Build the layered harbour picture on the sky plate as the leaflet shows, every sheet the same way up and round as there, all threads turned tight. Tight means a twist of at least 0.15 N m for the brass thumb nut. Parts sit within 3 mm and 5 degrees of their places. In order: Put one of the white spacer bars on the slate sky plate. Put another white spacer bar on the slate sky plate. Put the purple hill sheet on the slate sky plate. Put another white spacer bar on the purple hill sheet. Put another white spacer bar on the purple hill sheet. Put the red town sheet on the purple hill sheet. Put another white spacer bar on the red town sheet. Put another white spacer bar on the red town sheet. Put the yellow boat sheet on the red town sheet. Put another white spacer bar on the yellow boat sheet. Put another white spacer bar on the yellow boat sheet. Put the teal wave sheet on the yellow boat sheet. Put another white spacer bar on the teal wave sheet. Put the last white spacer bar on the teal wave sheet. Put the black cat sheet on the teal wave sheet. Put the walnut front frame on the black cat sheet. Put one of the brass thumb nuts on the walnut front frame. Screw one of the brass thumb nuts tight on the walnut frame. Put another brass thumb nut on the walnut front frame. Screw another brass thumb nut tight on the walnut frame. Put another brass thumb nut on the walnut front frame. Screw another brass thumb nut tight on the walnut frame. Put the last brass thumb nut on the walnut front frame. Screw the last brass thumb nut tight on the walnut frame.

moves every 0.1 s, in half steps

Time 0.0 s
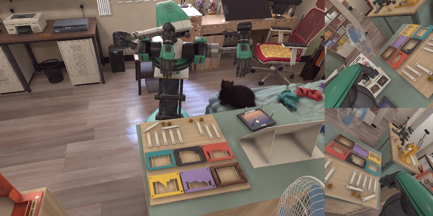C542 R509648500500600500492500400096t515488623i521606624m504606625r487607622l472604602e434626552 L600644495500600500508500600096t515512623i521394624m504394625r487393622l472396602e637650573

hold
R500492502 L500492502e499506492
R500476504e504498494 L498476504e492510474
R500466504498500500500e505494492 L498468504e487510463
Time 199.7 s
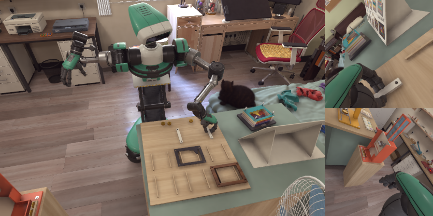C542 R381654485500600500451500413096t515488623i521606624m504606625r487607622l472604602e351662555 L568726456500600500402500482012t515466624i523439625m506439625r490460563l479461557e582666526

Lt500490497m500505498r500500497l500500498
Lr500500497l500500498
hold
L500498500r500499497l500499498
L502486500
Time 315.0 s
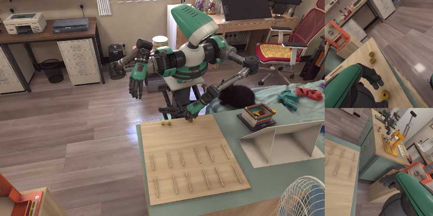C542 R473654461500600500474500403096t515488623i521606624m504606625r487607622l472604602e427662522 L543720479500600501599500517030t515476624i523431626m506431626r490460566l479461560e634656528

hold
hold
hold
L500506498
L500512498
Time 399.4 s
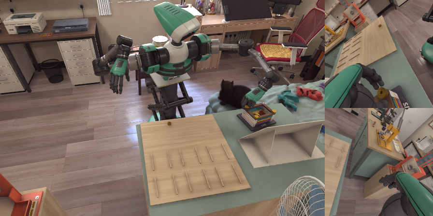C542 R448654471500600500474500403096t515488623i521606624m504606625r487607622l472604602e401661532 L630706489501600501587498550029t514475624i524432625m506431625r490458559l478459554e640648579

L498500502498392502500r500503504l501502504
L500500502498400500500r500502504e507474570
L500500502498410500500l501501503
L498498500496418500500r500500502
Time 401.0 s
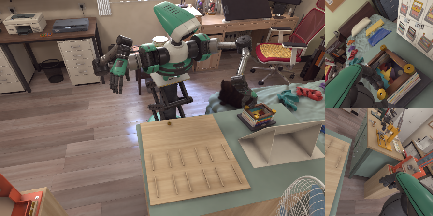C542 R448654471500600500474500403096t515488623i521606624m504606625r487607622l472604602e401661532 L630706489500600498405499470029t515475624i524431625m506431625r490460565l478461559e629639562

L496506500502388502500e447520426
L498504500502406502500e452510443
L498500500502446500500
hold
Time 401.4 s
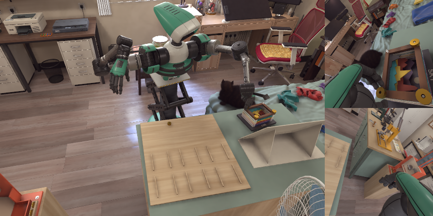C542 R448654471500600500474500403096t515488623i521606624m504606625r487607622l472604602e401661532 L630707488500600500441500419029t515475624i524431625m506431625r490460565l478461559e620643550

hold
hold
hold
hold
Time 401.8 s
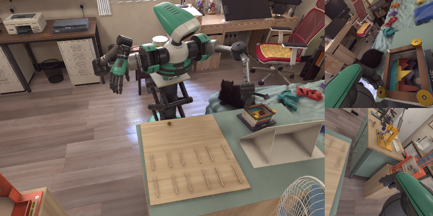C542 R448654471500600500474500403096t515488623i521606624m504606625r487607622l472604602e401661532 L629707489500600500442500419029t515475624i524431625m506431625r490460565l478461559e620643550

L502500500
hold
L502500500
hold
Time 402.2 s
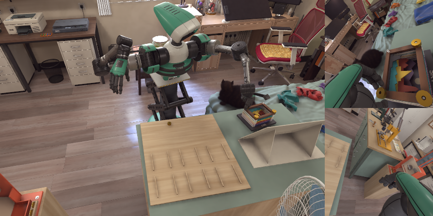C542 R448654471500600500474500403096t515488623i521606624m504606625r487607622l472604602e401661532 L630707488500600500442500419029t515475624i524431625m506431625r490460565l478461559e620643550

hold
Lt500499500i500501500m500501500
Lt500496500i500505500m500505500
hold
L500500502500506500500t500496500i500505500m500505500
L500500502500536500500t500496500i500505500m500501500
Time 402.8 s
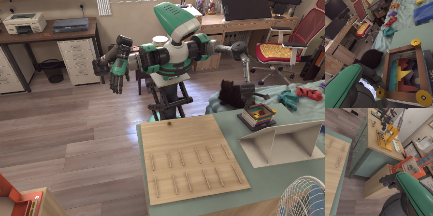C542 R448654471500600500474500403096t515488623i521606624m504606625r487607622l472604602e401661532 L630707489500600500441500420021t515471624i524436626m506435626r490460565l478461559e620643550

L500500502500570500500i500501500e527472538
L500498502500598500500t500497499i499502499m500503499
L500500502500610500500t500493498i499504499m500506498r500499498l501499498
L500498502500612500500t500489497i499506498m500508497r500500497e548480579
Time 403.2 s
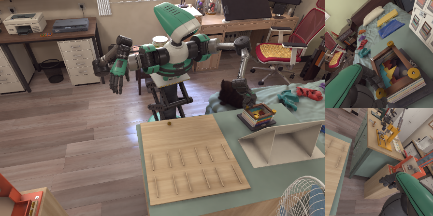C542 R448654471500600500474500403096t515488623i521606624m504606625r487607622l472604602e401662532 L630707489500600500405500470018t516470624i524438625m506436625r490460565l479461559e628638561

L500500504500608500500r500500497l501499497
L500500504500604500500t500488496i499506498r500500497e542496585
L502500502500600500500r500500497l500500498
L502500502500596500500t499488497m499507498r500500497l500500498
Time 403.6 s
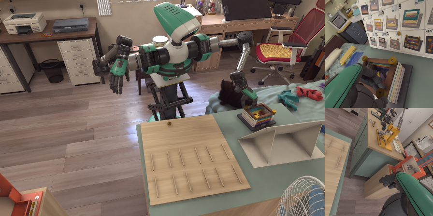C542 R448654471500600500474500403096t515488623i521606624m504606625r487607622l472604602e401662532 L629707489500600501410500544016t517469624i524439625m507437625r490460561l479460556e636637578

L502500504500594500500t498488497l500500498
L502500504500592500500r500499497l500499498
L504500502500592500500
L504500502500590502500r500499498l500499498
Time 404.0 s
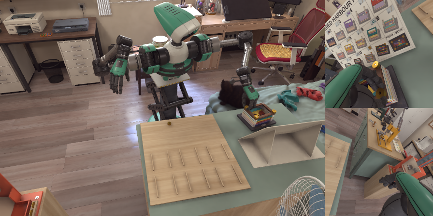C542 R448654471500600500474500403096t515488623i521606624m504606625r487607622l472604602e401662532 L629707489501600501458500591016t516469624i524439625m506437626r490459558l478459553e642643592

L504500502500588502500
L504500502500586502500
L504500500500586502500r500499499l500499499
L504500500500588502500e503538480
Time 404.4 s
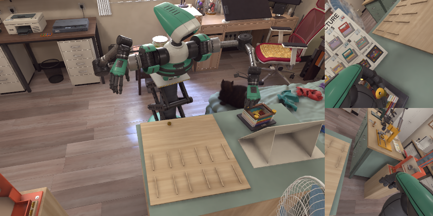C542 R448654471500600500474500403096t515488623i521606624m504606625r487607622l472604602e401662532 L629707489501600501519499598016t516469624i524439625m506437626r490459557l478459552e643648595

L504500500500594502500
L506500500500600504500t498488496r499499499
L504500498500610502500
L504500498500616502500e470510396
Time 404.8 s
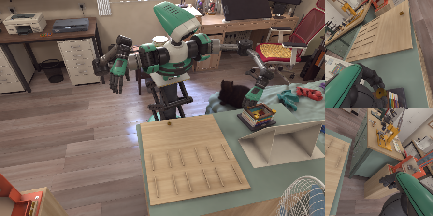C542 R448654471500600500474500403096t515488623i521606624m504606625r487607622l472604602e401661532 L630707490501600500579499562016t516469624i524439625m506437626r490458556l478458551e642655584

L504500498502620502500
L504500496502622502500
L502500496502622500500t497489497r500499500
L500498496502614500500
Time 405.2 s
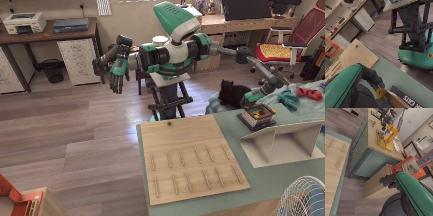C542 R448654471500600500474500403096t515488623i521606624m504606625r487607622l472604602e401661532 L630707489500600499598499480016t516468624i524438625m506437626r489457556l478458551e631656559

L500500496504588500500e424494415
L498500496504562500500e438478440
L498500498502548498500e449464456
L498498498502546498500e447466462
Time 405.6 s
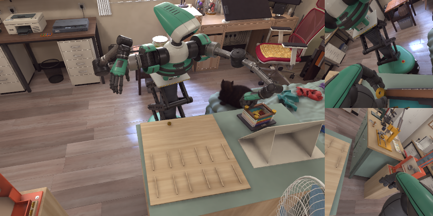C542 R448654471500600500474500403096t515488623i521606624m504606625r487607622l472604602e401661532 L630707489500600500575500434016t516469624i524439625m506437626r490457556l478458551e618652546

L500498496500534498500t496489497e458478471
L500498496500516500500
hold
hold
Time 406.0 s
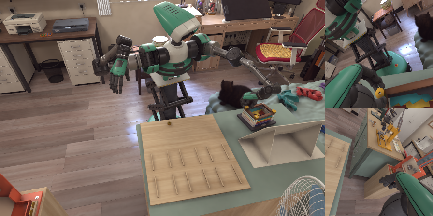C542 R448654471500600500474500403096t515488623i521606624m504606625r487607622l472604602e401661532 L631707489500600500563500423016t514469624i524439625m506436626r490457556l478458551e613650542

L500500500500500500500
hold
hold
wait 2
L500500500t500489496i499504499m500509496
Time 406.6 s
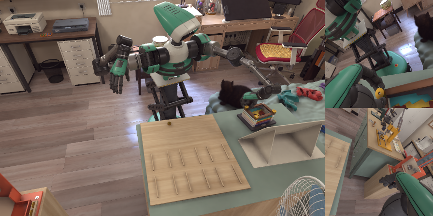C542 R448654471500600500474500403096t515488623i521606624m504606625r487607622l472604602e401661532 L631707490500600500563500423016t513469624i524439625m506436626r490457556l478458551e613650543

hold
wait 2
L498498496t500493498i500503499m500505498
L496496494500494498500t500498500i500501500m500501500
L496494494500466500500t500501500i500499500m500499500
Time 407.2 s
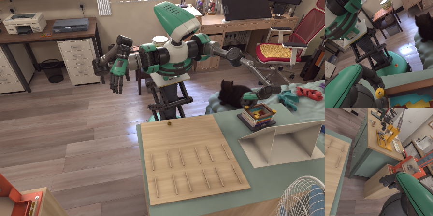C542 R448654471500600500474500403096t515488623i521606624m504606625r487607622l472604602e401661532 L630707489500600500565500424017t514469624i524439625m507436626r490457556l478458551e613650543

L498494498500432500500t499502500i499499500m500499500e549496541
L500496500500402500500t499502500i499499500m500499500e584500576
L502496502498388500500t500503500i499499500m500498500
L502494502496382500500t500504500i500496499m500496499r500501502l500501501e595498621
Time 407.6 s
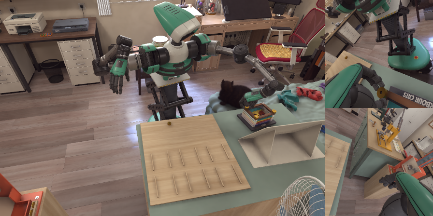C542 R448654471500600500474500403096t515488623i521606624m504606625r487607622l472604602e401661532 L630707489501600501597499476022t513472624i523435626m507434626r490457556l478458551e627649556

L500494502496380502500t501503500i500495499r500500504l501502505
L500496502496380502500t501502500r500501504l500501503
L498500502498382502500i500498500r501503504l501502505e543484619
L498502504498388502500t501501500r500502504l500500503
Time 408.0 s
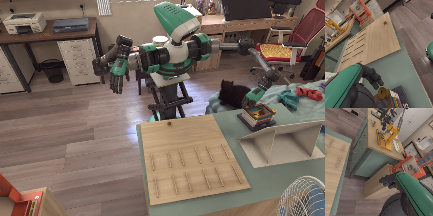C542 R448654471500600500474500403096t515488623i521606624m504606625r487607622l472604602e401661532 L630706489501600501582499557029t514475624i523430625m507431625r490459561l478460555e640647581

Re500500502 L498500504498396500500i500501500r500501504l500500502e512470581
L498500502498406500500r500499503l500500502
L498500502498416500500r500500502
L500504502498422500500r500500502
